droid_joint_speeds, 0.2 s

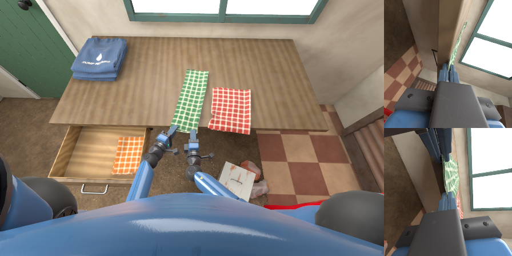R joints -48 -5 75 -96 -44 20, 491 14 805, 98 6 -17, 18 -1 98, 3. L joints -3 -14 84 107 -24 -18, 513 109 806, 88 -43 -20, 21 -1 98, 6. Torso joints 688. Base. Camera 95 3 1595, 47 2 -88, 4 -100 0

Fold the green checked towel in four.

[0.12, -0.20, 0.61, 0.66, 0.31, -0.76, 1.00, -0.14, -0.18, 0.49, -1.01, 0.36, 1.14, 0.98, 0.000, 0.000, 0.000, 0.00]
